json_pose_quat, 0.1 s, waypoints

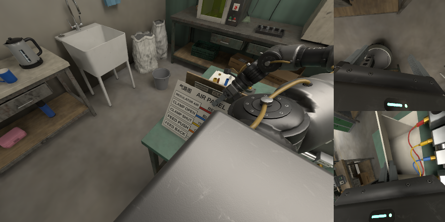R 245 -562 240, 38 48 -79, 6 -87 -50, 3. L 182 501 186, 1 7 -100, 98 -19 0, 110. Base. Head -48 50. Camera 101 -57 745, 43 -48 -77, -74 -67 0
{"right": {"position": [0.245, -0.562, 0.240], "rotation": [0.259, -0.945, 0.024, -0.196], "gripper": 0.003}, "left": {"position": [0.182, 0.501, 0.186], "rotation": [0.022, -0.771, -0.636, -0.027], "gripper": 0.110}, "base": [0.000, 0.000, 0.000], "head": [-0.836, 0.874]}

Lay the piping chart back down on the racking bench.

{"right": {"rotation": [0.256, -0.945, 0.021, -0.202], "gripper": 0.013}, "left": {"rotation": [0.024, -0.772, -0.635, -0.028]}, "base": [0.000, 0.000, 0.001], "head": [-0.833, 0.873]}
